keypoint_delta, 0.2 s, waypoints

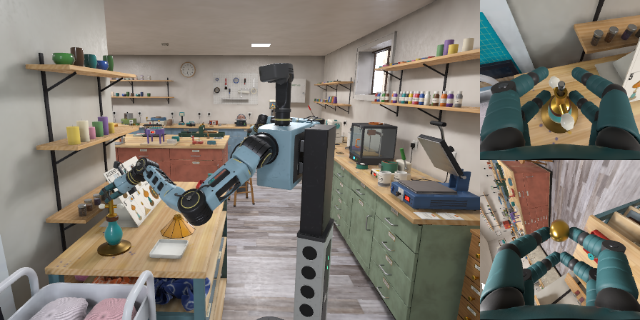R 71 294 1992, -28 58 77, 11 81 -57, 19, tips 19 -18 131, 19 17 130, -19 6 127, -19 -6 127. L -523 406 1197, -80 56 23, 27 0 96, 29, tips 18 23 131, 19 -22 131, -19 -21 131, -19 21 131. Base. Camera 1441, 0 21 98, 100 -1 0

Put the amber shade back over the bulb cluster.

R500500500502511491499487508t500514495i499476489m500490495r500511495 L500500500499500496501500505t500499500i500501500m500500500r500500500 B500500500
